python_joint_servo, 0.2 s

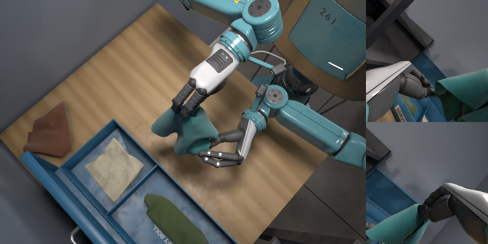R joints 69 31 -64 128 1 -99 69, 531 -112 1200, 63 -4 -77, 77 -5 63, 1, tips 15 41 124, 21 58 125, 4 56 126. L joints 52 10 -89 92 136 84 4, 542 -41 1074, 80 -60 4, -60 -80 -3, 0, tips 14 -39 125, 20 -50 126, 4 -49 126. Torso joints 388. Base. Camera 682 18 1773, -22 -20 -96, -69 72 1
right.servo_j([1.206, 0.539, -1.124, 2.228, 0.018, -1.721, 1.205])
right.gripper.move(0.001)
right.move_thumb(0.015, 0.041, 0.124)
right.move_index(0.021, 0.058, 0.125)
right.move_middle(0.004, 0.056, 0.126)
left.servo_j([0.915, 0.173, -1.549, 1.611, 2.368, 1.462, 0.078])
left.gripper.move(0.000)
left.move_thumb(0.014, -0.039, 0.125)
left.move_index(0.020, -0.050, 0.126)
left.move_middle(0.004, -0.049, 0.126)
torso.move(0.388)
base.move(0.000, 0.000, 0.000)

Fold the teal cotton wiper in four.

right.servo_j([1.191, 0.575, -1.118, 2.221, 0.032, -1.664, 1.199])
right.gripper.move(0.000)
right.move_thumb(0.017, 0.058, 0.117)
right.move_index(0.020, 0.048, 0.121)
right.move_middle(0.005, 0.049, 0.122)
left.servo_j([0.949, 0.278, -1.581, 1.710, 2.390, 1.337, 0.091])
left.move_thumb(0.017, -0.060, 0.118)
left.move_index(0.019, -0.038, 0.121)
left.move_middle(0.005, -0.042, 0.122)
